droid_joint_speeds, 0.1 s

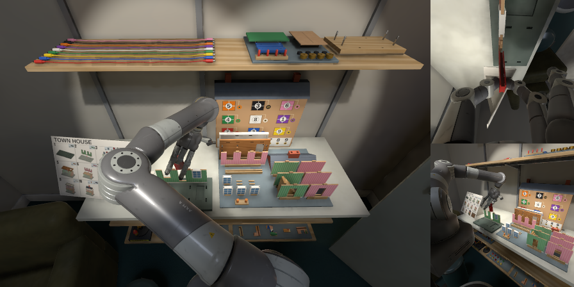R joints -47 71 -81 98 53 120 108, 645 113 213, 7 47 -88, -96 28 8, 5, tips 0 -16 175, 30 99 175, 0 13 177, -30 94 177. Torso joints 777. Base. Camera 18 133 889, 68 -21 -70, -30 -96 0

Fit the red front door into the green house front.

[0.02, 0.06, 0.02, -0.02, 0.06, -0.01, 0.00, 1.00, 0.000, 0.000, 0.000, 0.000, 0.000, 0.000, 0.000, 0.000, 0.000, 0.000, 0.000, 0.000, -0.002, 0.000, 0.000, 0.00]
